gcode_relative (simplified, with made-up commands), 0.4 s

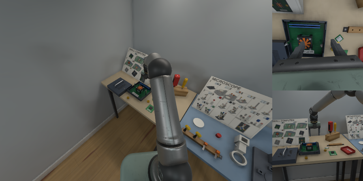R 688 -17 144, 7 -6 -100, -65 -76 1, 76. Head -5 46. Camera 13 144 740, 69 -6 -72, -8 -100 0

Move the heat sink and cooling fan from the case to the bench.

G91 G1 X15.2 Y54.5 Z-28.3 A3.0 B3.5 C-5.9 S75.8
